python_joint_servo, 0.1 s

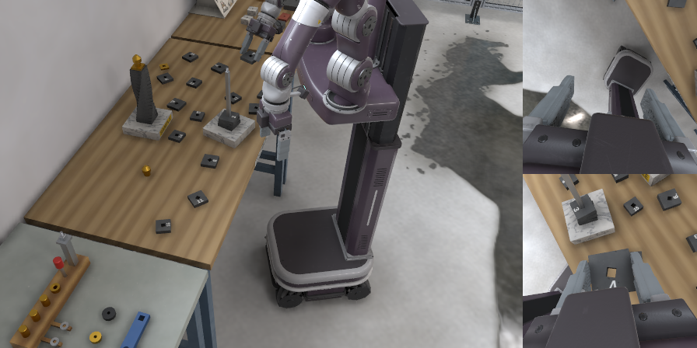R joints 58 10 45 124 -102 -41 1, 284 -271 209, 48 45 -75, 69 -72 0, 56. L joints 35 6 10 124 0 40 -18, 302 358 322, 1 0 -100, 29 -96 0, 94. Torso joints 855. Base. Camera 496 1361 1224, -11 -70 -71, -99 14 2
right.servo_j([1.004, 0.179, 0.783, 2.166, -1.776, -0.722, 0.016])
right.gripper.move(0.056)
left.servo_j([0.613, 0.097, 0.175, 2.167, 0.004, 0.695, -0.317])
left.gripper.move(0.094)
torso.move(0.855)
base.move(0.000, 0.000, 0.000)

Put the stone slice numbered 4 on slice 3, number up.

right.servo_j([0.784, 0.092, 0.659, 2.261, -1.811, -0.754, 0.182])
right.gripper.move(0.048)
left.servo_j([0.615, 0.097, 0.175, 2.166, 0.006, 0.696, -0.321])
